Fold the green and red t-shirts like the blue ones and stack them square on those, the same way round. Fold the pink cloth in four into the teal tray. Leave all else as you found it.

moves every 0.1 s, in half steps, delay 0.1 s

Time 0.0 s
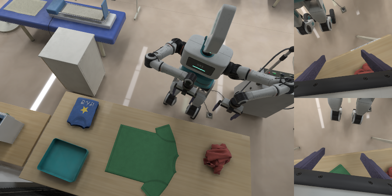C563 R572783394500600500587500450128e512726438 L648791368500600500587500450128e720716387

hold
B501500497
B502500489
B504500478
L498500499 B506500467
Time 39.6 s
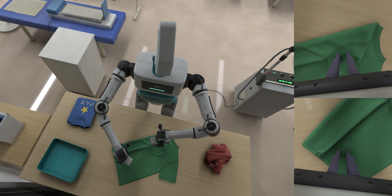C563 R469830289500600500584500446021e436740352 L530829318500600499599500517021e599731322

L499504502502500501500
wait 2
R509502493500488500500 L497504518502488501500
R520502488500476500500 L495504536502478501500
R527502487500472500500 L492504544500474500500
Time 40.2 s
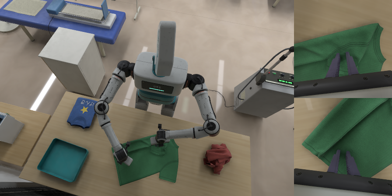C563 R470830288500600500587500451021e439740351 L530829320500600500597500523021e599731322

R527502487500474500500 L490504543500472500500
R528502487500474500500 L488504543502472501500
R530502488500472500500 L488504543502472501500
R531504491498472499500 L487504540501474498500
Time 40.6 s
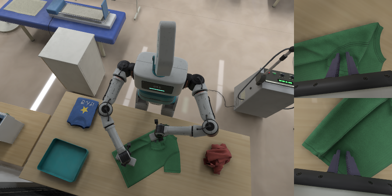C563 R476830285500600501595500470021e445741349 L528829329500600500591500542021e596732322

R531502493498474499500 L487504540503474499500
R532502495500474500500 L483504538502474501500
R532504495500474500500 L484504537502474501500e477502500
R534502496500474500500 L483502534500474500500
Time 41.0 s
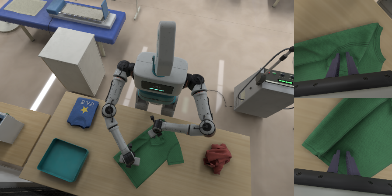C563 R482830284500600500599500489021e450742348 L525829337500600500581500559021e591732321

R533502498500474500500 L483504532500476500500
R534502500500476500500 L481504531502476501500
R534502500501478498500 L482502530502476501500
R532502501501478498500 L481504527500478500500
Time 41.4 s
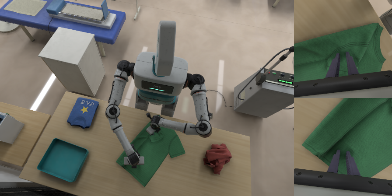C563 R489830283499600500600500508021e456743347 L521829343500600500569500573021e586734321

R531502503500478500500 L482504525500478500500
R531504503500478500500 L482502523502478501500
R530504505500480500500 L483504521501480503500
R528502506500482500500 L484504520499482502500
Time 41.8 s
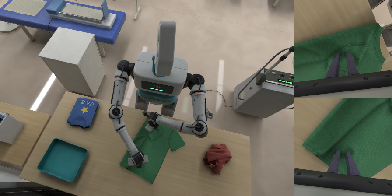C563 R496830284500600500597500524021e460743346 L517829348500600500556500583021e582735321

R528502506500482500500 L484502520500482500500
R526502506500484500500 L485504516502484501500
R521502506501486498500 L486504514502486501500
R515504506501490498500 L491502507500490500500
